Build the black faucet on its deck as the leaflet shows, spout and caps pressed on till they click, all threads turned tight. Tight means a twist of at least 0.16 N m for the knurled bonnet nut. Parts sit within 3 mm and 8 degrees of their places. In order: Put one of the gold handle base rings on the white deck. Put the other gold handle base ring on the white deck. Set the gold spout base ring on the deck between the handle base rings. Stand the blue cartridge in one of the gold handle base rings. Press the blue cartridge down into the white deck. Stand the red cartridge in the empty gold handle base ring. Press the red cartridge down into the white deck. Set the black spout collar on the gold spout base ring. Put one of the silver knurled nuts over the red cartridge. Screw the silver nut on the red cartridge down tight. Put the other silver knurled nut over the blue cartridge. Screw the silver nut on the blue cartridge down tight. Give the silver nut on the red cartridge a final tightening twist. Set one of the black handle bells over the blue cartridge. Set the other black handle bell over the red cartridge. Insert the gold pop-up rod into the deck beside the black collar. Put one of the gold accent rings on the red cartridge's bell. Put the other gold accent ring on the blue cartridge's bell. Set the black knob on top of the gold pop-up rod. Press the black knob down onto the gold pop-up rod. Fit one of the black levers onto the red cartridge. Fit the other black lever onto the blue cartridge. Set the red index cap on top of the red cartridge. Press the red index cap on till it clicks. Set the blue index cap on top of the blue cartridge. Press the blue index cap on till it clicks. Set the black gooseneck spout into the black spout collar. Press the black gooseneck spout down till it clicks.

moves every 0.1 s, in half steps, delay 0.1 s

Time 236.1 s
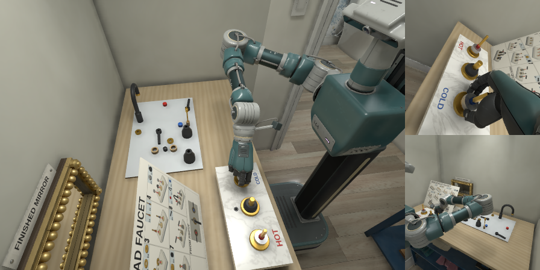C547 R532658347500600499482499402030t514524624i524568626m506568625r490543556l478542551e531592451

R502500499501586502500
R502500499501596502500
R503500497500604502500
R503500497500610502500e476502394
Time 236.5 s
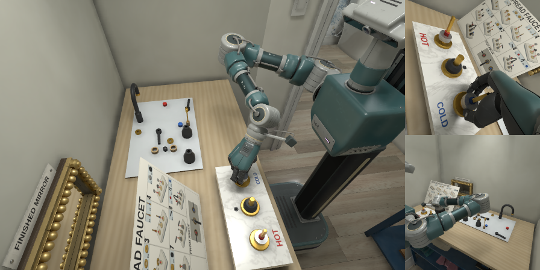C547 R532658347500600499428499431030t515524624i524568626m506569625r490543556l478542551e528593444

R502500499501614502500
R502500499501616502500e488504376
R503500497501616502500e502476377
R502500499501616502500e520438381
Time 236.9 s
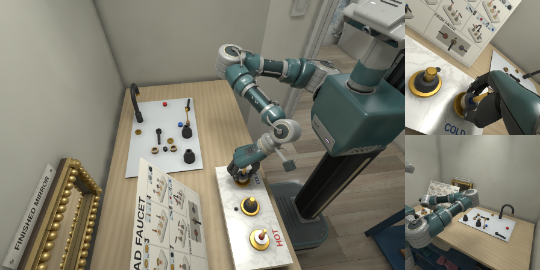C547 R532658347500600498400500503030t515524624i524568626m506568625r490543556l478542551e524594423

R502498499503596503500e524438407
R502498499503554503500
hold
hold
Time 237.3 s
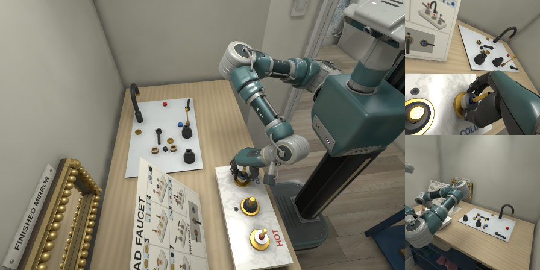C547 R532658347499600499416499554030t515524624i524568626m506568625r490543556l478542551e528584406

hold
hold
R500498498
hold
R501498496
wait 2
Rt503509499m500496499
R500500498500494500500t501503500i499498500m500498500
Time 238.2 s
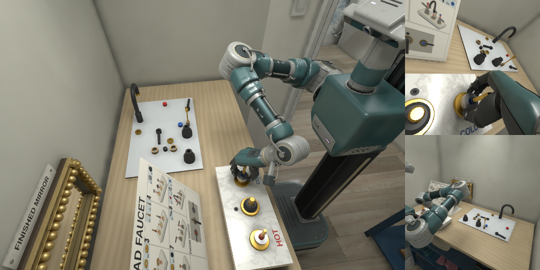C547 R532658347499600500416499554030t515524624i524568626m506568625r490543556l478542551e528585405

R500500498500456500500t500499500i500501500m500501500
R500500498500414500500i500501500e500478562
R500500498502390500500t500498500i500502500m500502500
R502502500502386500500t500498500i500503500m500502500
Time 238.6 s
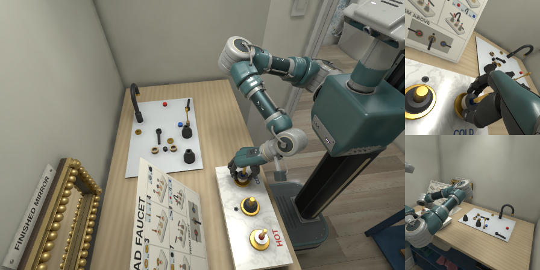C547 R532658346499600499402499518033t516521624i524569626m506570626r490543556l478542551e527583411

R504502501502384499500t499497500i500504500m500504500e505500618
R504500501502386499500
R504498499500390500500i500502500e518504609
R502500500500396500500t500501500i500502500r500499502l500499501
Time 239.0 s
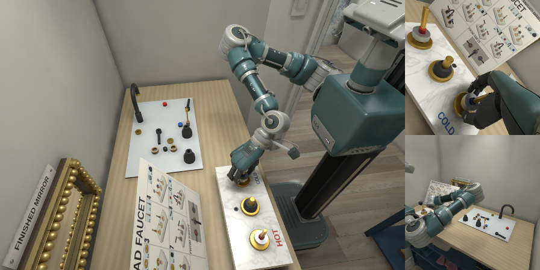C547 R532658347499600500419499442040t515518624i524573626m506574626r490543556l478542551e528582432

R502500500500410498500t500501500r500498506l500498505e524480557
R502500499500426498500r500498504l500498504
R503500497500438498500r500498506l501499506e516472512
R500500498500442500500r500499505
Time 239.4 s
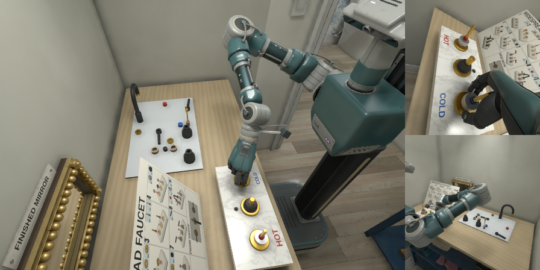C547 R532659347499600500466500406040t515519624i524575626m506574626r490541560l478540555e532579444

R500498498500442500500i500499500l501500504e495526513
R500498498500440500500m501500500l500500502e481576526
R502500499500438500500r500500501e476608525
R502500499500434500500r500500501e476618513
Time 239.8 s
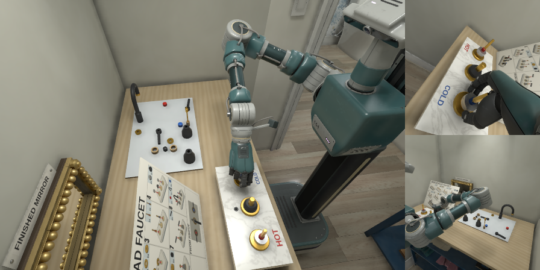C547 R532658347498600500506500400040t515519624i524574626m506574626r490540565l479539559e532583447

R505500497500418500500e476620488
R503500497500402498500
R503500497500390498500
R500498498502386500500e477530413
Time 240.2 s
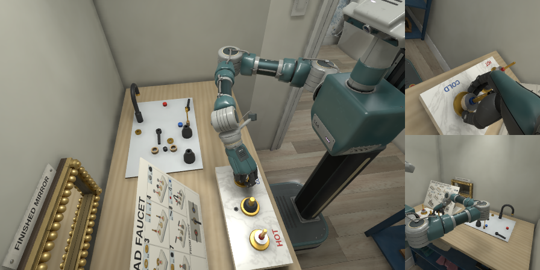C547 R532658347499600500561500421040t515519624i524574626m507574626r490540566l479539559e527605445

R502498499501384502500
R502498499501384502500e486502394
R502500499502384500500
R500500498503384503500e498486397
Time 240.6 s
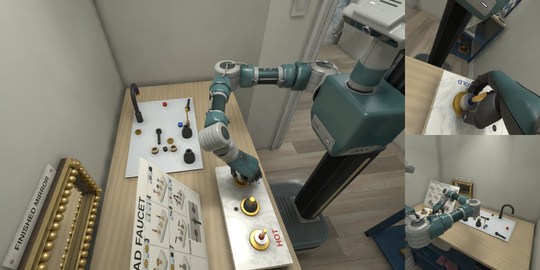C547 R532658347499600499599501489040t515519624i524574626m507574626r490540566l479539559e523610426

R500500498503384503500e506446405
R500500500503390503500e512420414
R500500500503426503500
R500500500501468502500e506476475
